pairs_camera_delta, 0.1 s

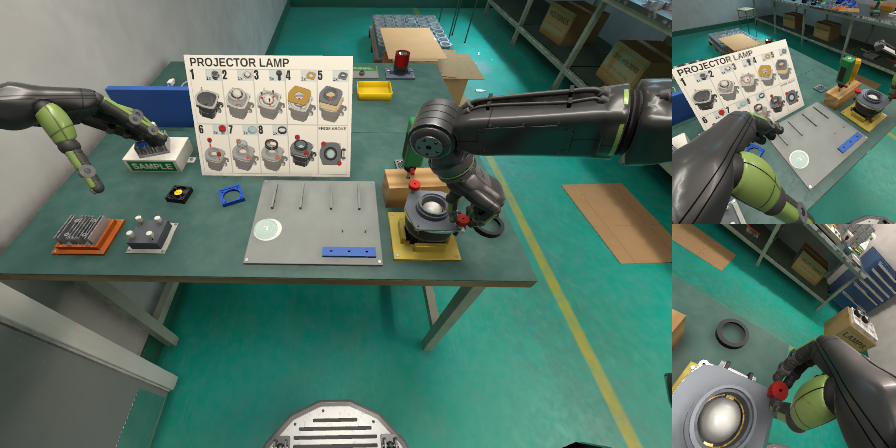R 249 -13 568, 0 63 78, 99 10 -9, 18, tips 14 30 124, 23 63 126, 6 62 125, -10 43 56, -22 42 51. L -298 -94 419, 54 68 50, -35 72 -60, 96, tips 15 12 123, 21 -106 124, 4 -106 125, -13 -107 122, -28 -104 102. Base. Head -1 51. Camera 553, 0 -63 -78

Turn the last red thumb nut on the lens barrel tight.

R: position x=-2 y=-1 z=+0 rotation rx=-0.4 ry=+12.2 rz=+15.0 grip=-15 thumb thumb_x=+3 thumb_y=+7 thumb_z=-1 index index_x=+0 index_y=-4 index_z=-1 middle middle_x=+0 middle_y=-5 middle_z=-2 ring ring_x=+0 ring_y=-1 ring_z=+0 little little_x=+0 little_y=+0 little_z=+0 | L: position x=+0 y=+0 z=+0 rotation rx=+0.0 ry=+0.0 rz=+0.0 | base forward=+0 left=+0 turn_left=+0.0
